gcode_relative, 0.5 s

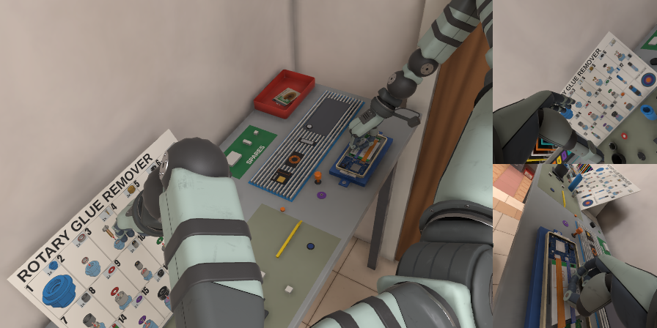R 381 -334 19, 1 0 -100, 68 73 1, 0, tips 15 33 90, 17 41 91, 5 37 53, -8 36 48. L 469 293 330, 0 0 -100, -100 0 0, 81, tips 13 10 103, 18 -89 104, 3 -89 105, -11 -90 102. Base. Camera 90 513 879, 45 -54 -71, -83 -54 -11

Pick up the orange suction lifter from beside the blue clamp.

T1 G91 G1 X-0.2 Y0.2 Z19.8
T1 M100 (ring) 0.0 0.0 -0.9
T2 G91 G1 X-0.9 Y-0.6 Z0.5
